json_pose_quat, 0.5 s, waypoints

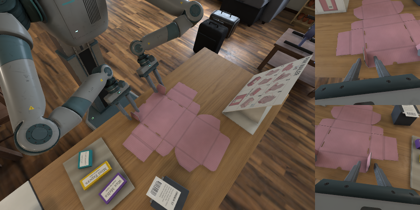R 464 -117 45, 58 0 -82, 0 -100 0, 50. L 462 112 44, 57 0 -82, 0 -100 1, 49. Base. Camera 785 -344 740, -31 43 -85, 79 61 2
{"right": {"position": [0.464, -0.117, 0.045], "rotation": [0.002, -0.953, -0.002, -0.302], "gripper": 0.050}, "left": {"position": [0.462, 0.112, 0.044], "rotation": [0.002, 0.954, 0.001, 0.300], "gripper": 0.049}, "base": [0.000, 0.000, 0.000]}

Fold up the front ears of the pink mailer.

{"right": {"position": [0.473, -0.118, 0.054], "rotation": [-0.002, -0.985, -0.002, -0.174], "gripper": 0.000}, "left": {"position": [0.471, 0.112, 0.053], "rotation": [-0.001, 0.984, 0.000, 0.176], "gripper": 0.000}}
